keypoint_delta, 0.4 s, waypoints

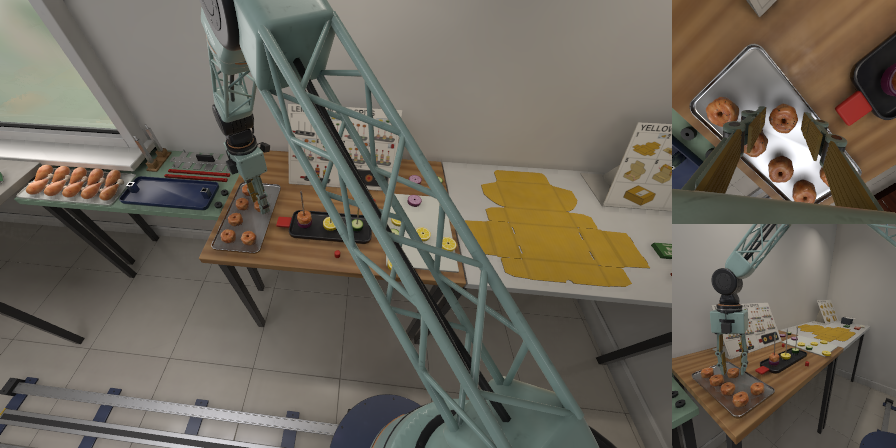R -283 746 707, 0 100 0, 59 0 -81, 64. Camera 786, 0 78 63, 100 0 0

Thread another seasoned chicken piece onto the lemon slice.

R500501500514499480486500519
